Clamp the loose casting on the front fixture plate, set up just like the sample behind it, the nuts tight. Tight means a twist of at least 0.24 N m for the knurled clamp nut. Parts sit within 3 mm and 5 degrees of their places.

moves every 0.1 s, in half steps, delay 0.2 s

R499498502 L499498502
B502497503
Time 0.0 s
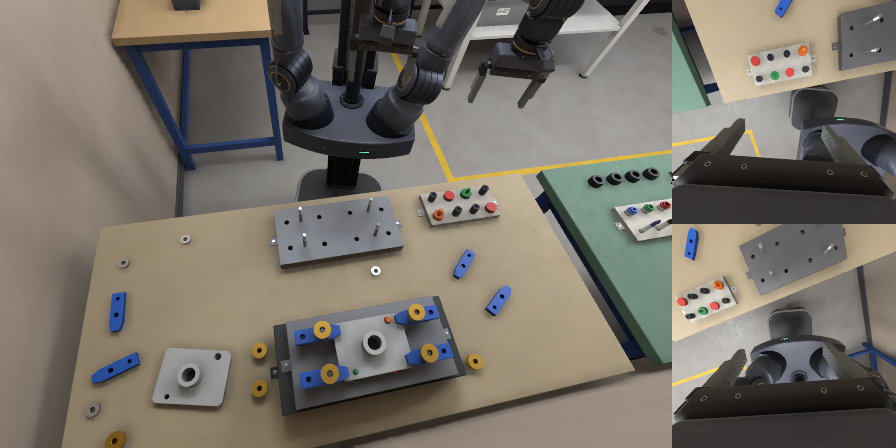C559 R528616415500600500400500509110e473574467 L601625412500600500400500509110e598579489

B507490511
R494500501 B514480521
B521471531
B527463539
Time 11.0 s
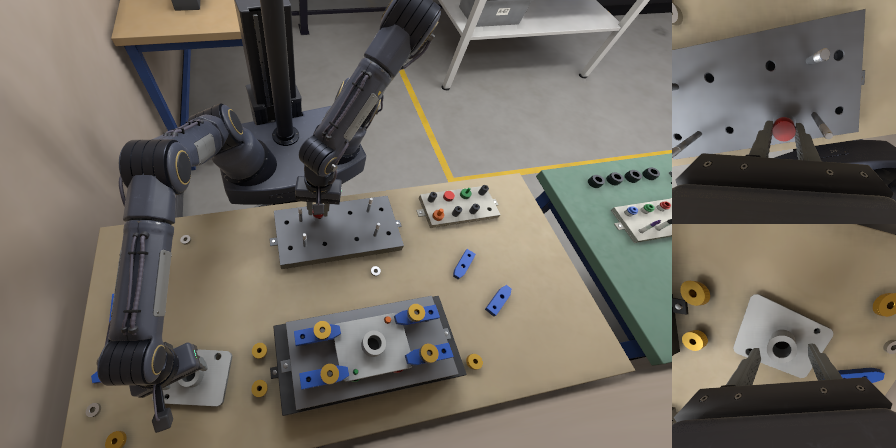C559 R429691269500600500411500454068e427611344 L497690372500600500400500507031e538581416

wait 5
L502500504
L503500505
L503502505
L502506504
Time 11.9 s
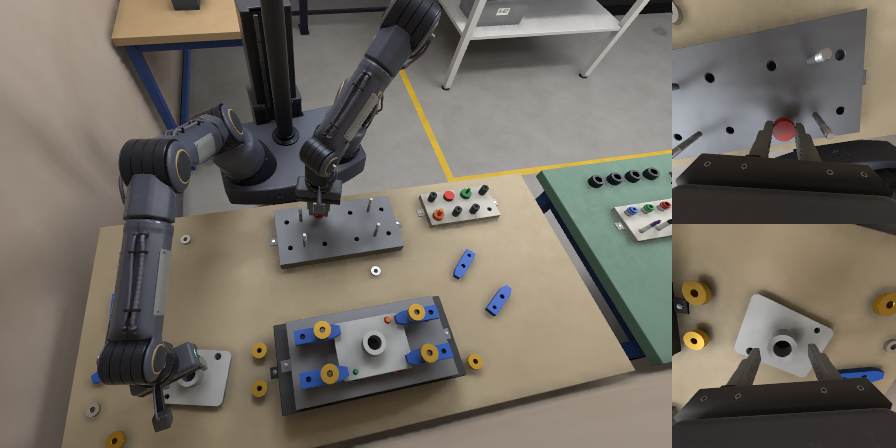C559 R429690269500600500411500454068e427610344 L497691372500600500400500507031e538581416

L502510501
R500498503 L500510500
L500510503
L500510503
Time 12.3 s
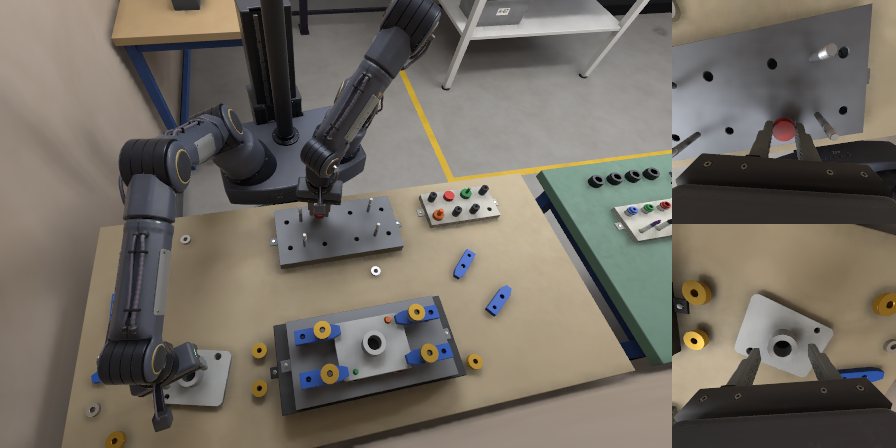C559 R429690269500600500411500454068e427610344 L497692372500600500400500507031e538582415

L500510503
L500510503
L500506503
L500502503
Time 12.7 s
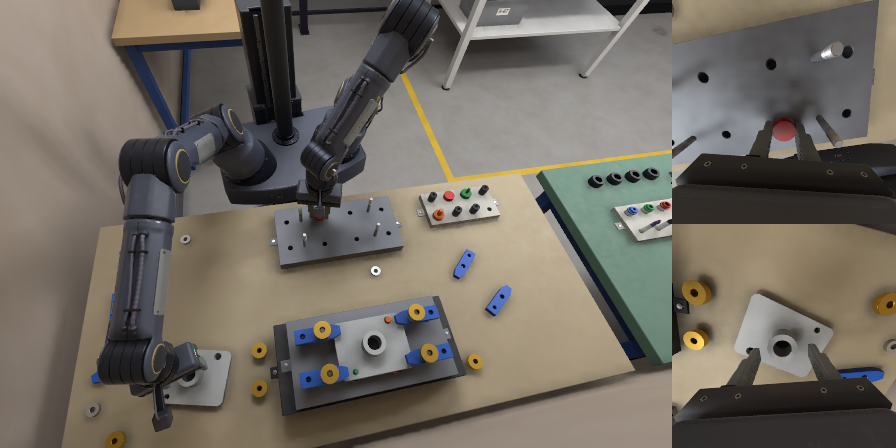C559 R429691269500600500411500454068e427610344 L497695372500600500400500507031e537582413

L500498503
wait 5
L500500503500500500513
hold
hold
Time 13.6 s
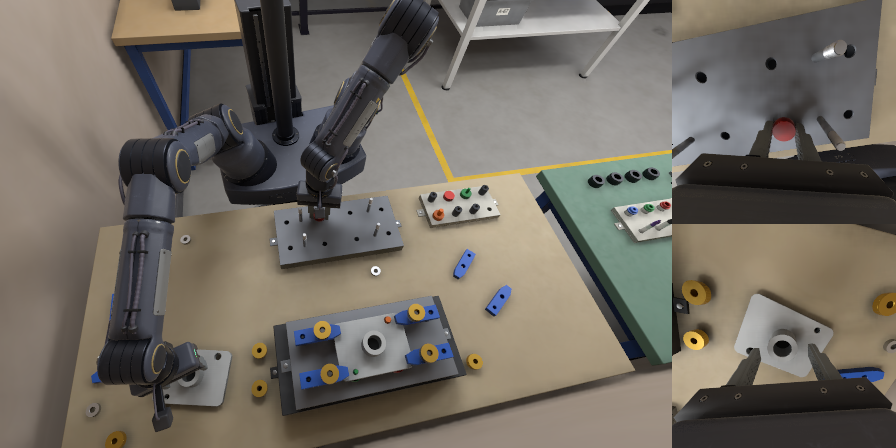C559 R429691269500600500411500454068e427610344 L497695372500600500400500507031e537582413

hold
hold
hold
L502488504
L503468505
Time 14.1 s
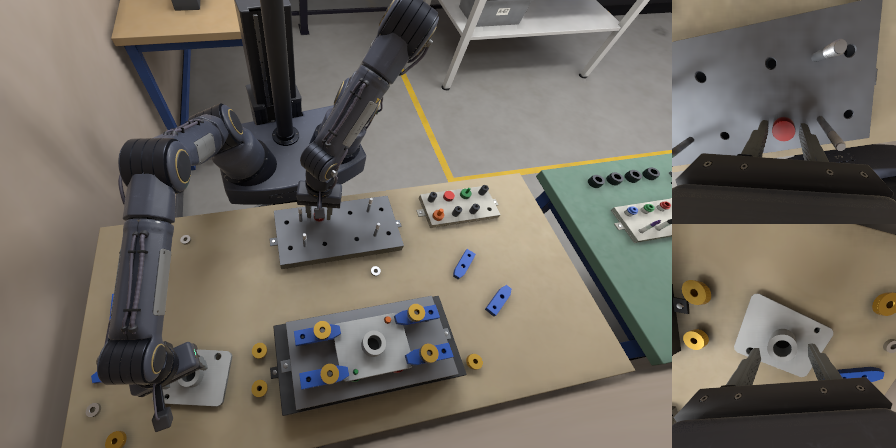C559 R429691269500600500411500454068e427610344 L497696372500600500400500507044e537583412

L522460521500504500504
L551462542500508500500
L574472558500512500500
L584484564500516500500
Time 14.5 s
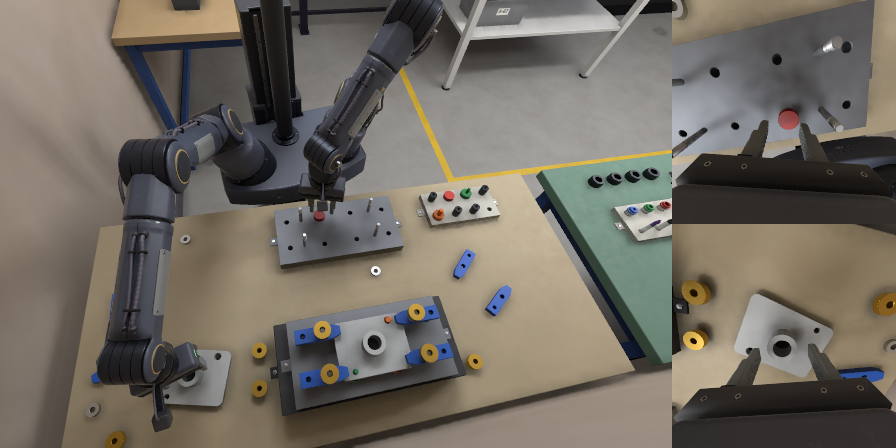C559 R429691269500600500411500454068e427610344 L501689375500600500400500509044e540581418

L591492562500516500500
L596496556500516500500
L600498551501516498500
L601500544501516498500
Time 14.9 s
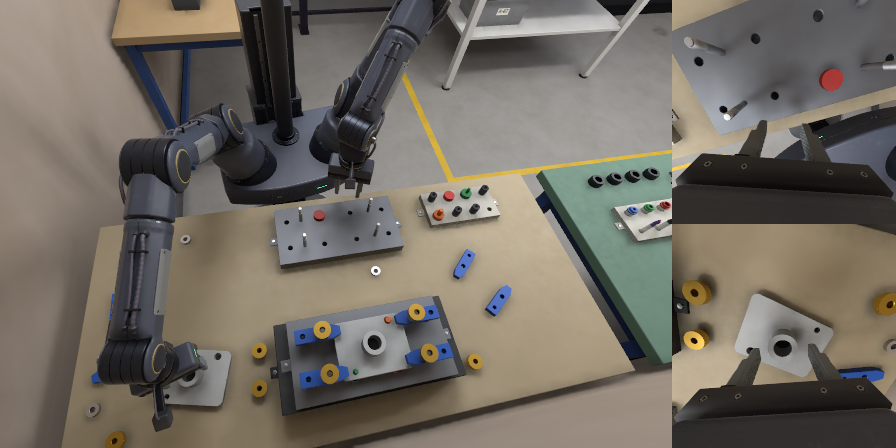C559 R429690269500600500411500454068e427610344 L517686386500600499402500519048e549578439

L604500537501516498500
L605498530501516498500
L607498524501516498500
L611498516500516497500
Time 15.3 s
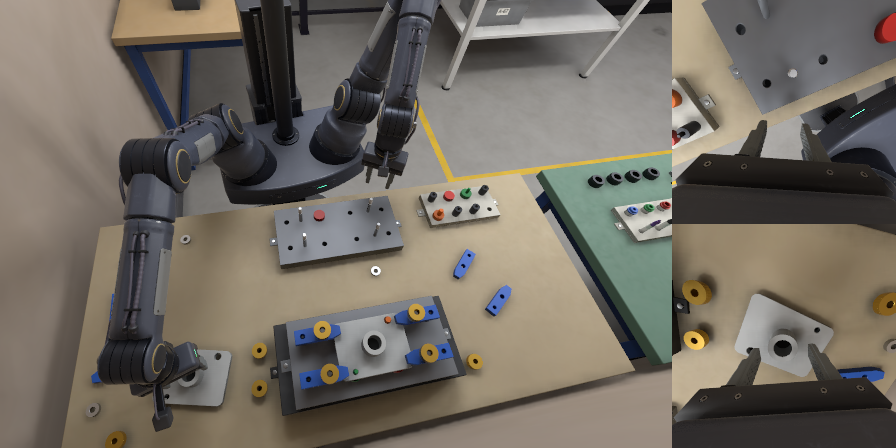C559 R429690269500600500411500454068e427610344 L542686397499600500405499532048e550578456

L610498508500514497500
L611498501501514498500
L614500493501516498500
L608504488498516499500
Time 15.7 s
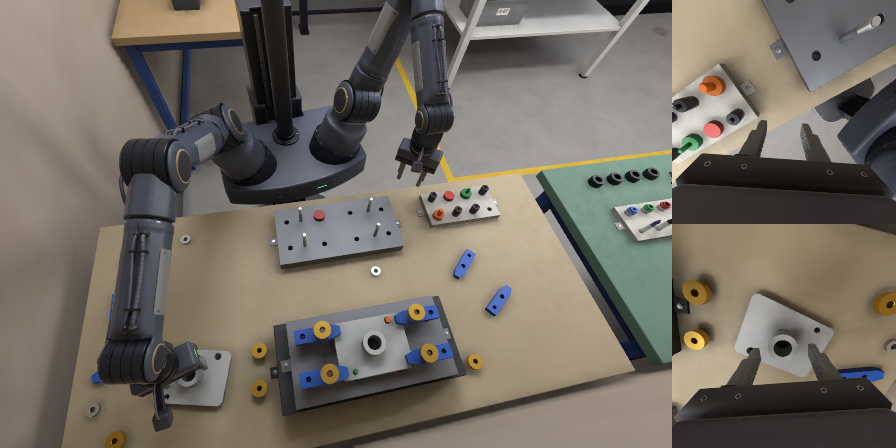C559 R429690269500600500411500454068e427610344 L565686399500600500410500543048e549578459

L602510486498516499500
L589516483500514497500
L564520485500508497500
L536522491
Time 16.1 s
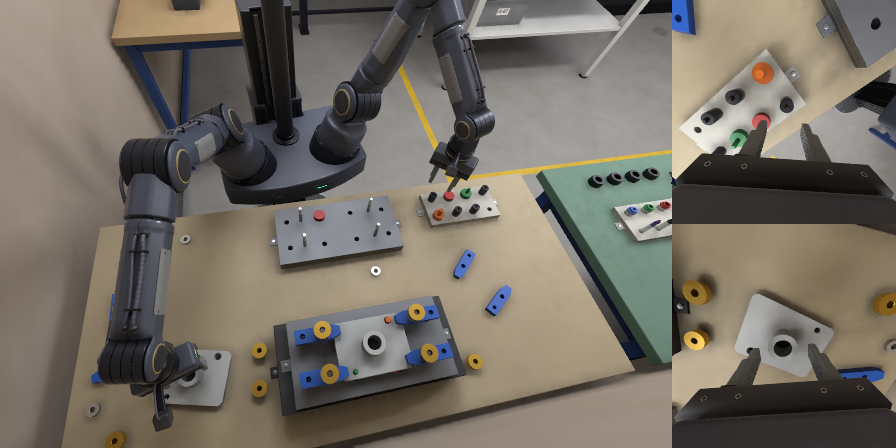C559 R429690269500600500411500454068e427610344 L588687396499600500415499553048e554579450

L517516496500502500500
hold
hold
hold
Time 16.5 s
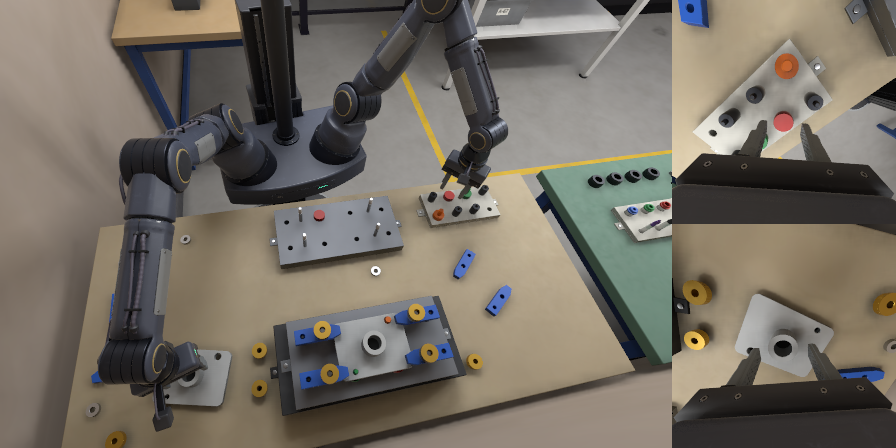C559 R429690269500600500411500454068e427610344 L595691394499600500417499556048e559582442

hold
hold
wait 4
L499512502
L497526503
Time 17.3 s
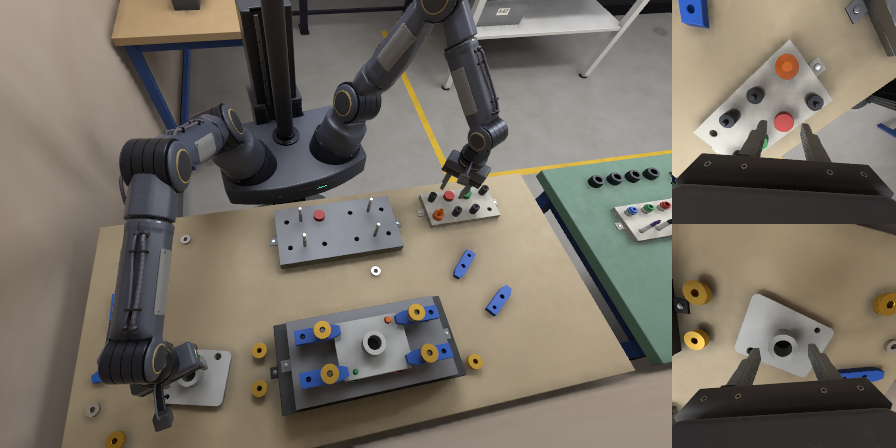C559 R429690269500600500411500454068e427610344 L595691394500600500417500556048e559582442

L497530503
L500526503
L500514503
hold
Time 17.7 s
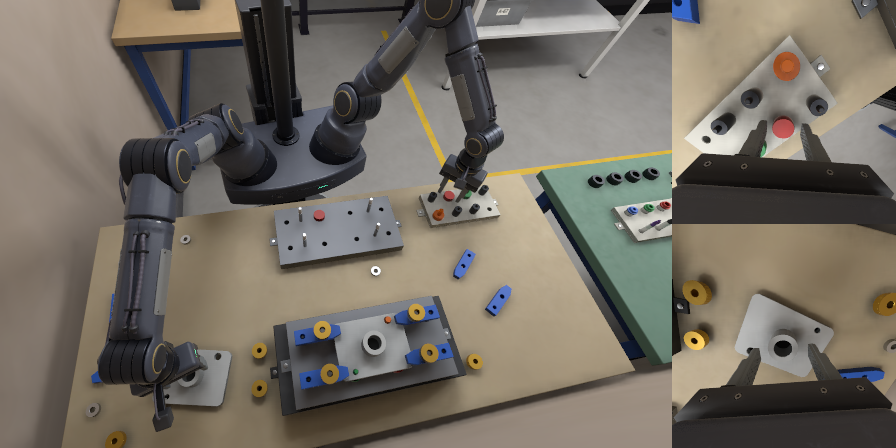C559 R429690269500600500411500454068e427610344 L595697394500600500417499556048e561583440

hold
L499498502498500499460
L499498502498500499460
L499498502500500500460
hold
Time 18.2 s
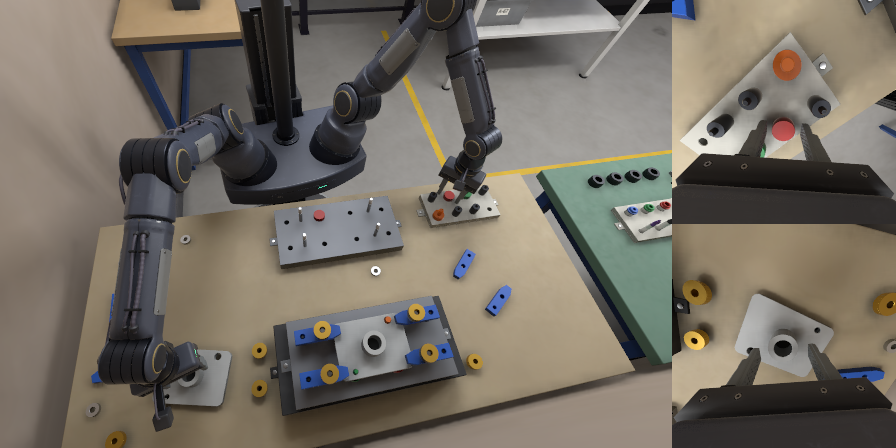C559 R429690269500600500411500454068e427610344 L595698395500600500417500556048e562584439

L499498502500500500460
L499500502500500500468
hold
hold
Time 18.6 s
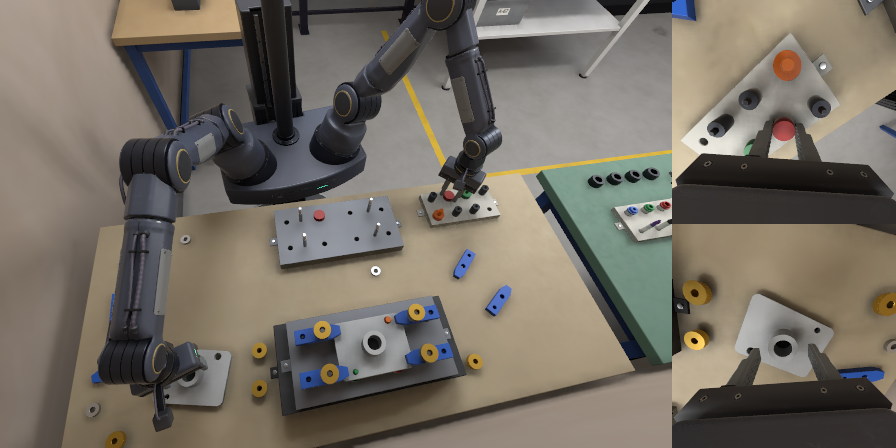C559 R429690269500600500411500454068e427610344 L595698394500600500417500556032e562583439

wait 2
L499482502
L497462500
L482440493
L466430485
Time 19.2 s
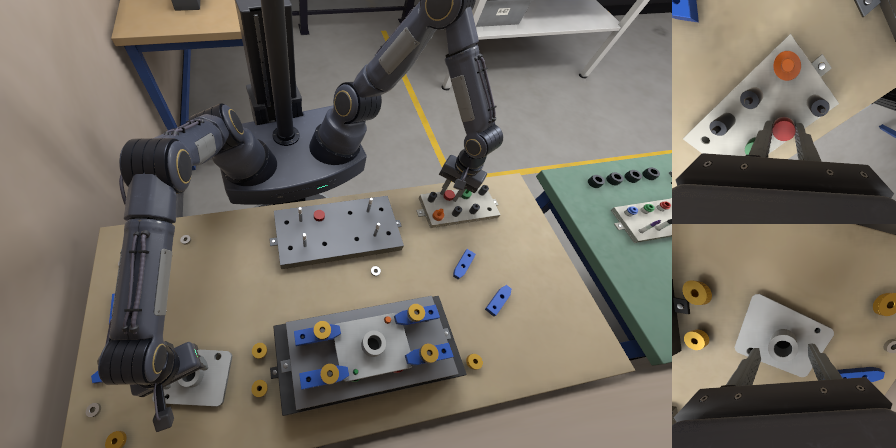C559 R429690269500600500411500454068e427610344 L595697394500600500417500556031e561583440

L442438470
L423452458
L414468453
L410476452
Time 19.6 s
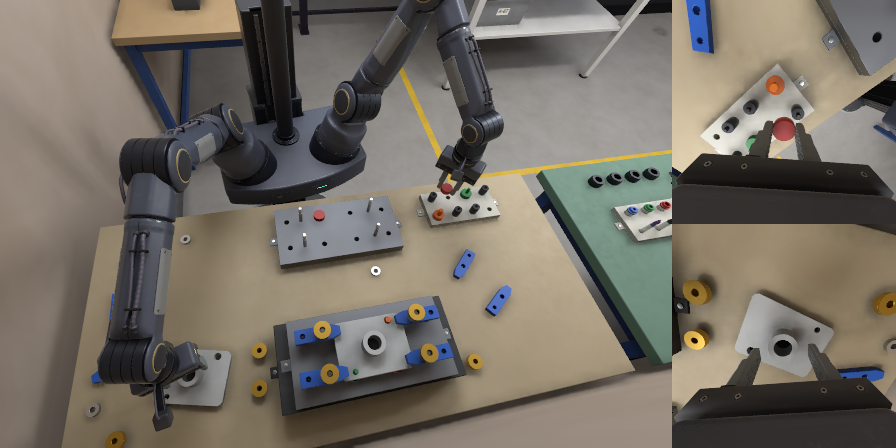C559 R429690269500600500411500454068e427610344 L586682389500600500417500556031e555580447

L407480452
L409482453
L409484453
L409482451
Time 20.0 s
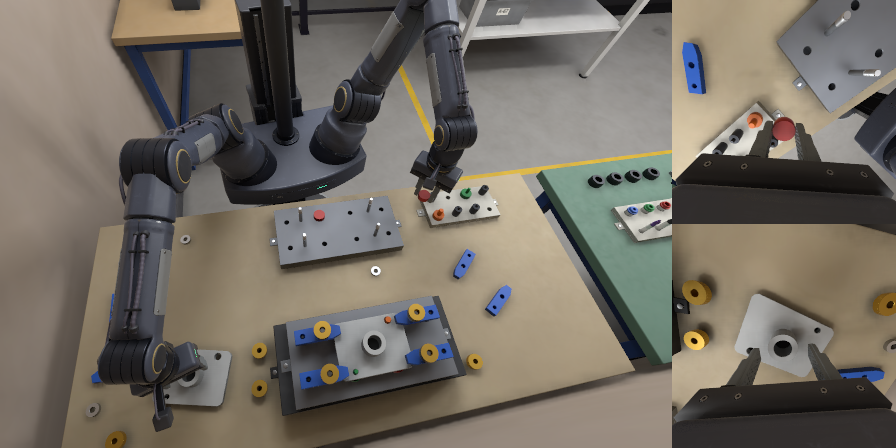C559 R429690269500600500411500454068e427610344 L566677378500600500417500556031e553579446

L407482449
L409484451
L409490453
L410498452
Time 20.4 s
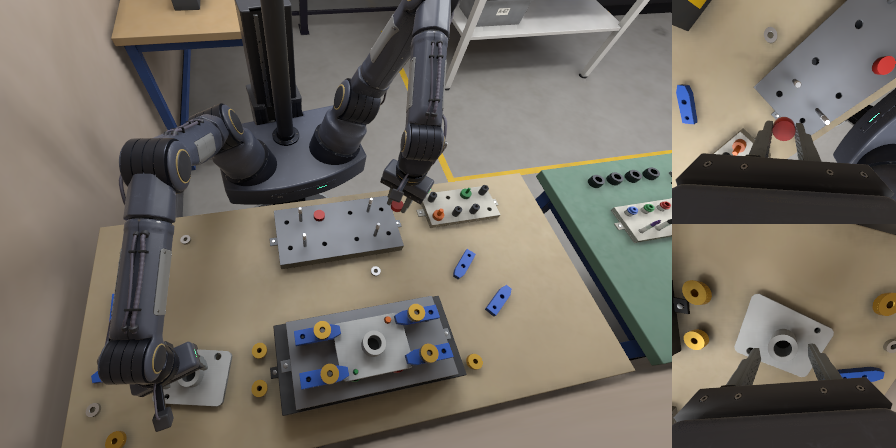C559 R429690269500600500411500454068e427610344 L546674367500600500417500556031e552579438

L419522457
L431548464
L460564480
L485566493
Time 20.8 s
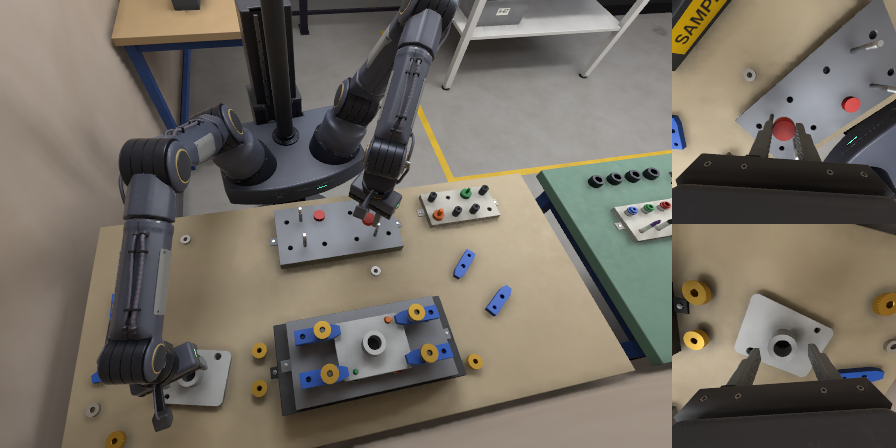C559 R429690269500600500411500454068e427610344 L527676357500600500417500556031e548580425

L499552502
L502534504
L502516504
hold
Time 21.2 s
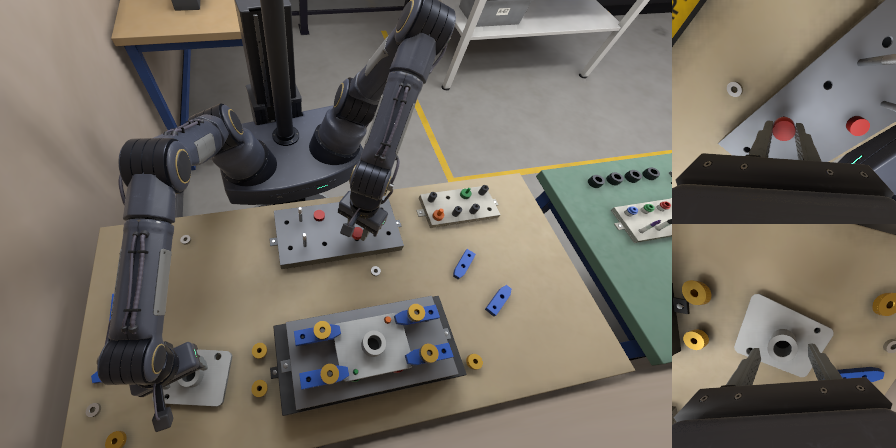C559 R429690269500600500411500454068e427610344 L523689355500600500417500556031e546584415

hold
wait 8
L503500503
hold
L503502503
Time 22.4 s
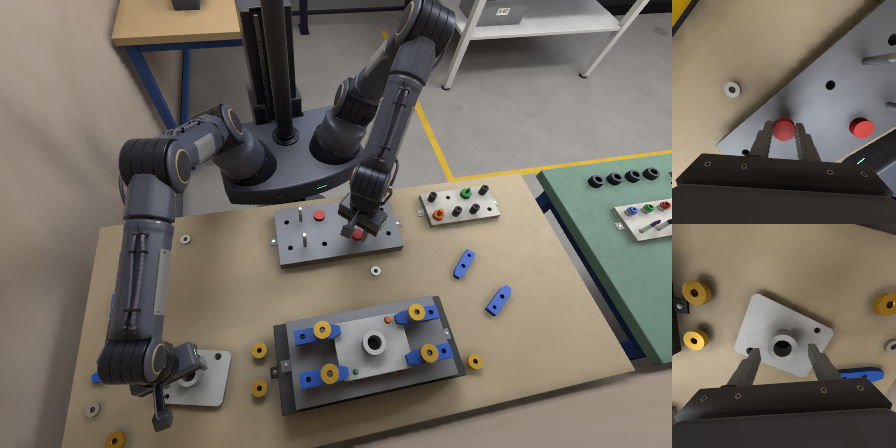C559 R429690269500600500411500454068e427610344 L523690355500600500417500556031e546584414

L500506503
L500508503
L500508503
L500508503
